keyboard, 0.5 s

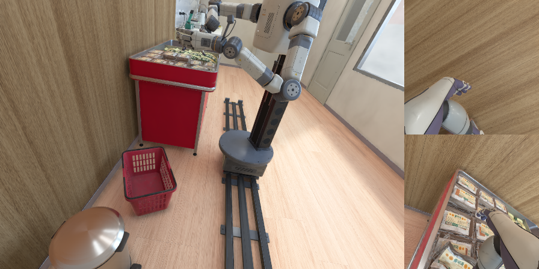R -29 241 1365, 1 100 7, -91 -2 41, 96, tips 15 -34 109, 21 126 110, 4 126 111, -13 127 107, -30 121 88. L -45 77 968, -52 -14 84, 85 -10 51, 96, tips 15 12 123, 21 -106 124, 4 -106 125, -13 -107 122, -28 -104 102. Base. Camera 1124, 7 55 83, 99 -13 0

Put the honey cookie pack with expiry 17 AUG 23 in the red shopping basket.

R> d18 f37 w2 e5 l1 thumb 0 16 12 index 0 -19 13 middle 0 -19 13 ring 0 -19 14 little 2 -16 14
